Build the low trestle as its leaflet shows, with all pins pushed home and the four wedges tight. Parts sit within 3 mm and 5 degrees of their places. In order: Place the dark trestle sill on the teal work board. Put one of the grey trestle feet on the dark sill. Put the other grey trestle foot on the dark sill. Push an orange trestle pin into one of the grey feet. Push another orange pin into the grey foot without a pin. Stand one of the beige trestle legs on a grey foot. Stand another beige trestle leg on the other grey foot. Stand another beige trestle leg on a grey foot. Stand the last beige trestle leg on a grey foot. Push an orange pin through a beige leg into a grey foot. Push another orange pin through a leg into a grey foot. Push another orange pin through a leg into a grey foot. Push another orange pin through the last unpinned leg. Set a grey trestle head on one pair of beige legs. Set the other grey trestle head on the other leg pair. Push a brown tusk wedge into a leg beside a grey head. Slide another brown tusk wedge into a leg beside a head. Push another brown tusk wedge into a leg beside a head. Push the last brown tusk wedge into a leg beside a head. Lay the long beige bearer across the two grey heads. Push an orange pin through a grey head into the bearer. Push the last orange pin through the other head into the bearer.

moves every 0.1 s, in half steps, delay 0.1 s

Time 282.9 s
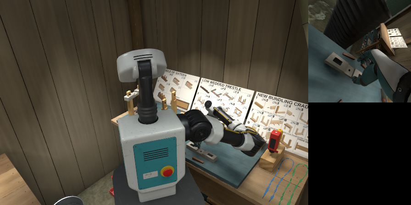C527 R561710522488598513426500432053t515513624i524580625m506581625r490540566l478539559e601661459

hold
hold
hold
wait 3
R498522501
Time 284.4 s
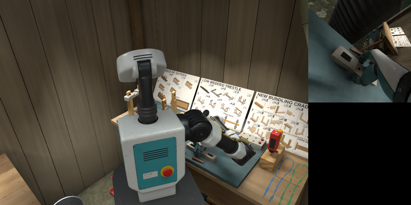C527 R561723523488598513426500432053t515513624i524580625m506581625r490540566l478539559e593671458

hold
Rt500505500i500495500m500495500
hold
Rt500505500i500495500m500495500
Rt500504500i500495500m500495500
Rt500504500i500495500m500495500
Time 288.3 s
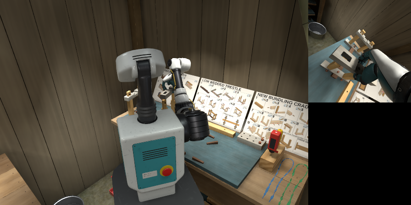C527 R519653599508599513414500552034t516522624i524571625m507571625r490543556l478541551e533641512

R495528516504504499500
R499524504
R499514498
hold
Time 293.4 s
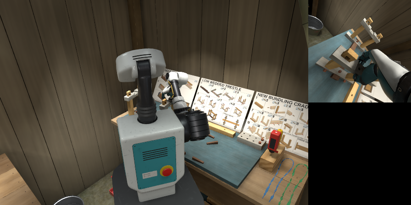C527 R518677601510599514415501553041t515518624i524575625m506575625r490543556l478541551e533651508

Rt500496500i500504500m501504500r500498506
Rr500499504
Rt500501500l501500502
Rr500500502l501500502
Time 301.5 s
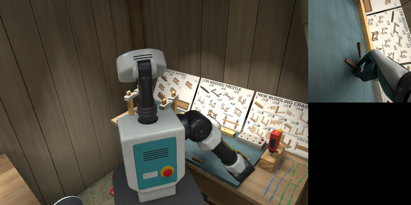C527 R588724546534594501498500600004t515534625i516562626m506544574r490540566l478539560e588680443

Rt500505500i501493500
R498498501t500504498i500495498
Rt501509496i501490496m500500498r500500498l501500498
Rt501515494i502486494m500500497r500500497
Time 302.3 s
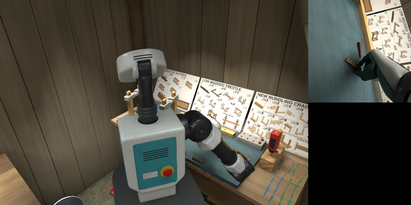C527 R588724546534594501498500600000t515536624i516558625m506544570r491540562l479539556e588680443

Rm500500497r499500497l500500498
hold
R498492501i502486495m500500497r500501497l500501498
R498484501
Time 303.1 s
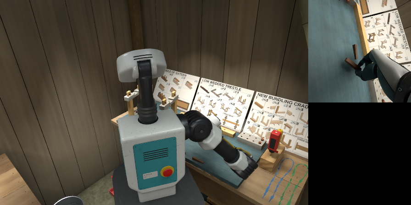C527 R586712547534594501500499600000t515537624i516558625m507545563r490541557l478541552e591676446

R404402548501528498500
R383404557499534498500r500502499
R378404560499534498500
R378404560499534498500
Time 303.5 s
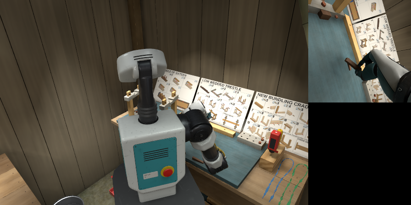C527 R566693557534594494521498598000t515537624i516558625m507545563r490543556l478541551e555688468

R382404557501534498500
R383402555501534498500
R385402554501534498500
R385406554501532498500
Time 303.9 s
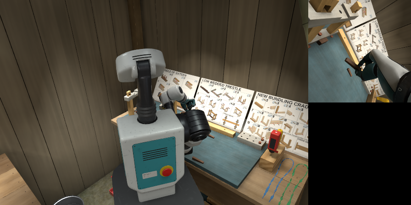C527 R544675568533593487543497590000t515537624i516558625m507545563r490543556l478541551e522675488

R398428548501528498500
R423466536502518499500
R455498522
R478510511501502502500
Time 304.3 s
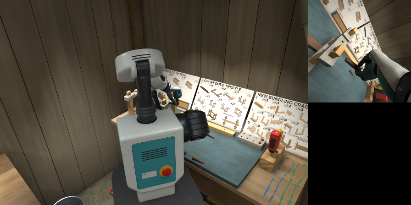C527 R528667576532593483555496584000t515537624i516558625m507545563r490543556l478541551e509662496

R490508503
hold
hold
hold
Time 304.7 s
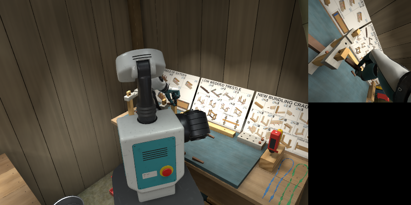C527 R526668577531593483555497584000t515537624i516558625m507545563r490543556l478541551e509662496

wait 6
R498496494
R500496494
hold
hold
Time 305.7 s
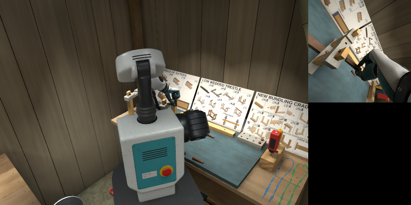C527 R527668577531593483555497584000t515537624i516558625m507545563r490543556l478541551e509662496

hold
hold
R494496500
R490496503502500499500
R487498504
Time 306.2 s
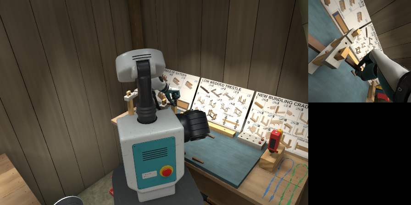C527 R526668577531593483555497584000t515537624i516558625m507545563r490543556l478541551e508662496

R487498504
R489498504501498502500
R489498504
R489498504
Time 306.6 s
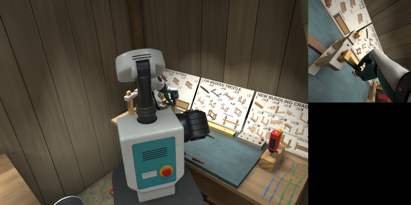C527 R524669578531594484554497584000t515537624i516558625m507545563r490543556l478541551e508661496

R487496504
R487496504
R487496504
R489498504
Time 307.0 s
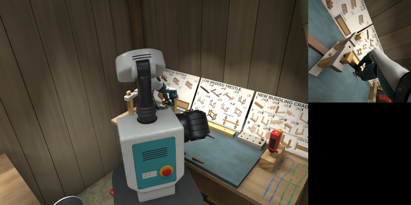C527 R522669580531594484554497584000t515537624i516558625m507545563r490543556l478541551e507659497

R489498504
R489498504
R487496504
R487496504
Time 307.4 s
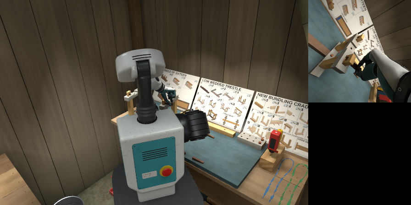C527 R520669581531594484554497584000t515537624i516558625m507545563r490543556l478541551e506658497

R487496504
R489496504
R489498504
R489498504
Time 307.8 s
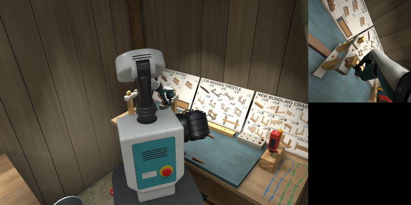C527 R518669582531594484554497584000t515537624i516558625m507545563r490543556l478541551e505656498

R490498503
R494496500
hold
Rt501513496
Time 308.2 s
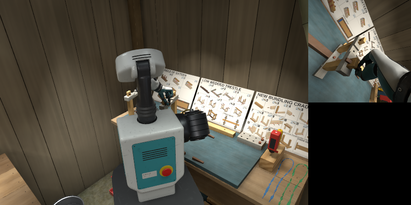C527 R516669583531594484554497584000t515537624i516558625m507545563r490543556l478541551e504655498

hold
hold
hold
Rt501509497i502490496
Rt500503499i500497499
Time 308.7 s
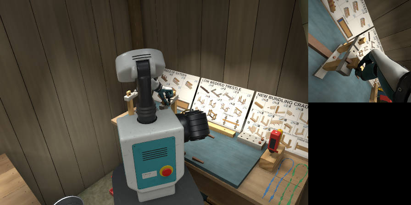C527 R516669583531594484554497584000t515537624i516558625m507545563r490543556l478541551e504655498

Rt500499500i500501500
Rt500497500i500503500
Rt500495500i499505500m500500501
Rt500490500i499509500m500501503r500499502l500499504
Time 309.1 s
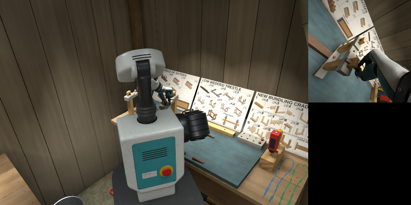C527 R516669583531594484554497584004t515534624i516561625m507545563r490543556l478541551e504655498

Rt500492500i499506500m500499506r500498506l500499503
Rt500496500i500503500m500496506r500499504l501498506
Rt500499500m500498506r500498506l501499504
Rm500500505r500499505l501499504
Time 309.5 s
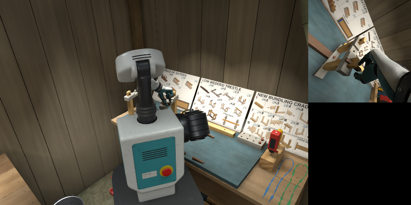C527 R516669583531594484554497584014t515526624i515568626m507543570r490542561l478539556e504655498

Rr500499503
Rr500500502
Rm499500501
hold
Rm500500501
hold
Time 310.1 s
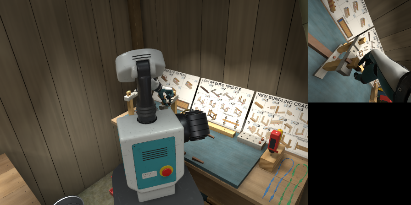C527 R516669583531594484554497584015t515526624i515568626m506543574r490540566l479539559e504655498

R510496491504492507500
R530496482510480518500
R541496485515468529500
R539494505516462533500
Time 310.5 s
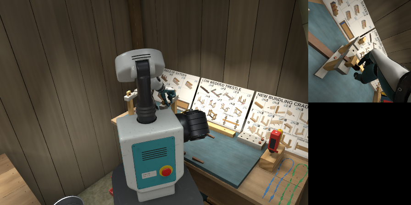C527 R521670582522597492545497590015t515526624i515568626m507543574r490540566l479539559e509663495

R525492520515468527500
R507494517507482515500
R494496508
R488496502
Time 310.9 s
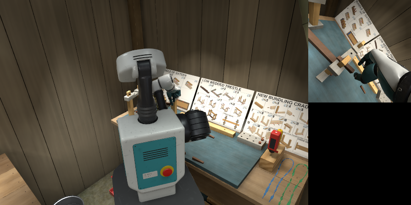C527 R524669585510599500531497595015t515526624i515568626m507543574r490540566l479539559e516666496

R488496502
R490496501502500501500
R492496502
R493496504
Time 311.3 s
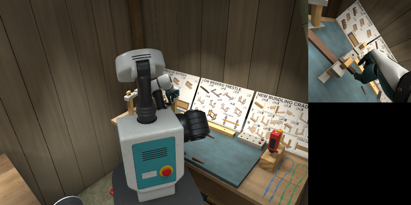C527 R522669586510600501531496595015t515526624i515568626m507543574r490540566l479539559e515665496

R492496502
R494496500
hold
hold
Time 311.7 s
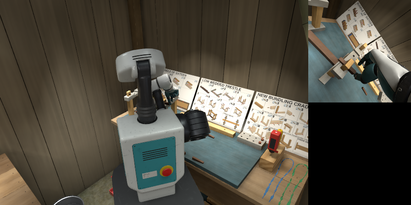C527 R521669587510600501531496595015t515526624i515568626m507543574r490540566l479539559e514664496

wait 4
R498496499
R496496499
R494496500
hold
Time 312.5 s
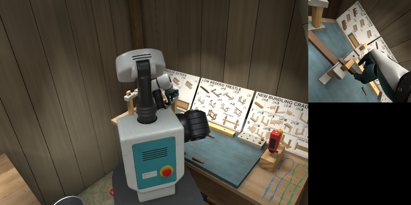C527 R521669587510600501531496595015t515526624i515568626m507543574r490540566l479539559e514664496

hold
hold
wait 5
R501490496
R508484491
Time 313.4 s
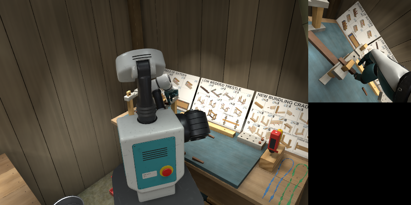C527 R520669587510600501531496595015t515526624i515568626m507543574r490540566l479539559e514664496

R523472485500502500500
R541474477500504500500
R568510471501512502500
R593556468499520504500
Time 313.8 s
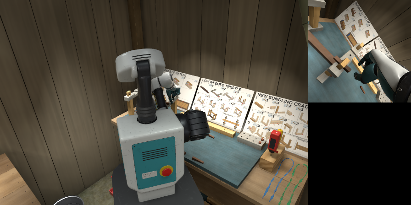C527 R526666584509600501533496594015t515526624i515568626m507543574r490540566l479539559e519666496

R607584467500524506500
R611590466502526506500
R609590467502526506500
R607588467502526506500
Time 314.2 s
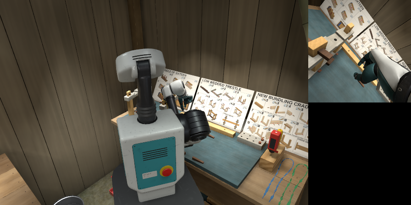C527 R547682578505600500548498588015t515526624i515568626m507543574r490540566l479539559e538678488

R607588467502526506500
R605590466501526504500
R597586468499524504500
R582580475499520504500
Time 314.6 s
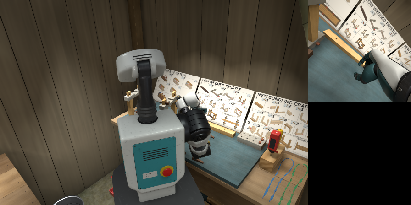C527 R568701572502600500563499578015t515526624i515568626m507543574r490540566l479539559e556683477

R554568484501512502500
R524556490502506499500
R505532494502502499500
hold
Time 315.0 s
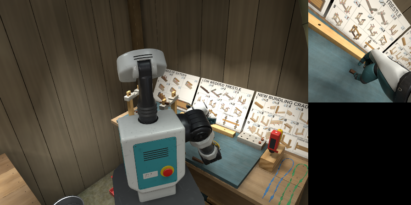C527 R578714570500600500568500573015t515526624i515568626m507543574r490540566l479539559e561684472

hold
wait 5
R498496499
R498496501
hold
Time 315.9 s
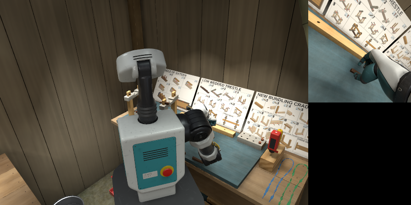C527 R578715570500600500569500573015t515526624i515568626m507543574r490540566l479539559e561684472

R498496499
hold
hold
hold
R499520498
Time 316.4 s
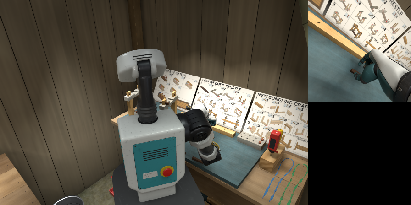C527 R578715570500600500569500573015t515526624i515568626m507543574r490540566l479539559e561684473

R499540498
R499546496
R499532498
R499518498
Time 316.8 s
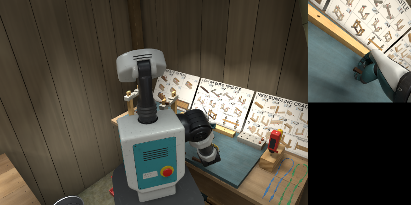C527 R578723570500600500568500573015t515526624i515568626m507543574r490540566l479539559e559685471

hold
hold
hold
Rt500505500i500494500
hold
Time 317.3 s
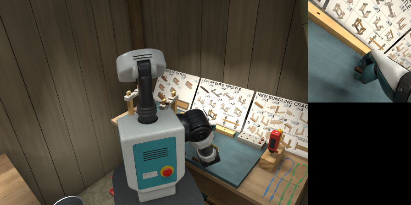C527 R578724570500600500568500573013t515527624i515567626m507543574r490540566l479539559e559685471

Ri500494500
Rt500504500i501494500
Rt500504500i501494500
Rt500504500i501494500
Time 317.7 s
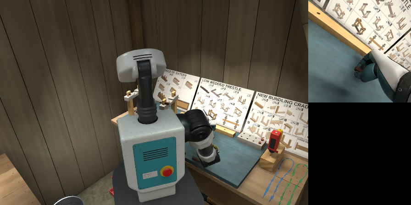C527 R578724570500600500568500573004t515532624i516559626m507543574r490540566l479539559e559685471

Rt500504500i501494500
Rt500503499i500495498
Rt501509497i502490496m500500497r500500498l500501498
Rt501514495i502486494r500500497l501500497
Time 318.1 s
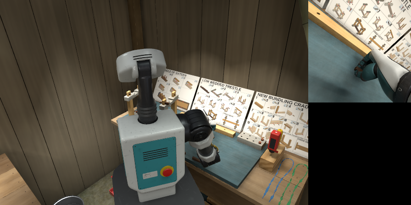C527 R578724570500600500569500573002t515533624i516556626m506543574r490540565l479539559e559685471

Rt501515495m500500497r500500497l501500497
Ri502485494m500500497r500500497l501500497
Rm500500497r500500497
Rm500500497r500500497l500500498
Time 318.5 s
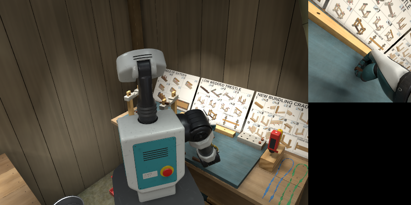C527 R578724570500600500569500573001t515534624i516556626m507544569r490540561l479539555e559685471

Rt502514495m500500497r500500497l500500498
R498494499
R498488499m500500497r500501498l500501498
R498476499
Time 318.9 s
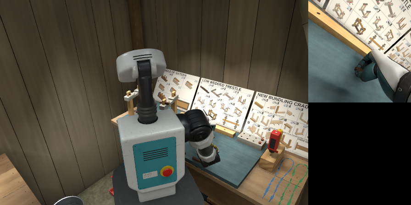C527 R578723570500600500569500573001t515534624i516556626m507544566r490540558l479540553e559685471

R499452498t502514496m500500497
R498424499m500501498r499501499l500501499
R495392504
R488368508500502500500
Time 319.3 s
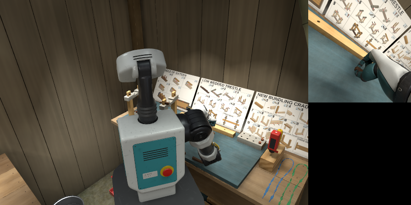C527 R577710570500600500569500573001t515534624i516556626m507545563r490541557l478541551e561683474

R487358512r500501499
R483354513500504500500
R483356513
R483358513500504500500
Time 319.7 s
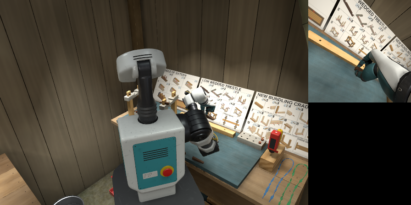C527 R575683573500600501570499571001t515534624i516556626m507545563r490542556l478541551e559675486

R482360516
R477362520500506500500
R465378529500508500500
R455398539499510498500
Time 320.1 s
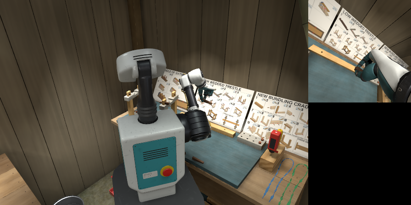C527 R571657578500600501573500569001t515534624i516556626m507545563r490542556l478541551e550662501

R452434540499508498500
R458462534501508498500
R475484520
hold
